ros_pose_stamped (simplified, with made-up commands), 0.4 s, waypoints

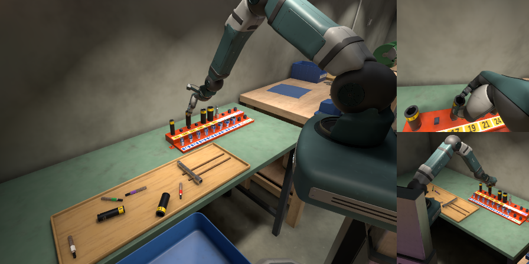R 666 -252 127, 38 25 -89, 55 -84 0, 11, tips 15 29 124, 15 64 126, 6 45 63. Base. Camera 147 557 554, 44 -75 -49, -87 -49 -3
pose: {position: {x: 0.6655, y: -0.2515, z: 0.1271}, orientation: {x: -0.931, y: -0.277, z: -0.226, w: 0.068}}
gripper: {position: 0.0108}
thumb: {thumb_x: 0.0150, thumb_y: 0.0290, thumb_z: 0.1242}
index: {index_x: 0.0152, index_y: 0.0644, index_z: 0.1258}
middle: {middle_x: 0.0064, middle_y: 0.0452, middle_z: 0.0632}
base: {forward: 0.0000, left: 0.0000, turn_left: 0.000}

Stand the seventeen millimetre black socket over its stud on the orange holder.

pose: {position: {x: 0.6645, y: -0.2520, z: 0.1255}, orientation: {x: -0.931, y: -0.276, z: -0.227, w: 0.067}}
gripper: {position: 0.0000}
thumb: {thumb_x: 0.0160, thumb_y: 0.0375, thumb_z: 0.1222}
index: {index_x: 0.0162, index_y: 0.0544, index_z: 0.1228}
middle: {middle_x: 0.0064, middle_y: 0.0453, middle_z: 0.0628}
base: {forward: 0.0001, left: 0.0000, turn_left: 0.001}
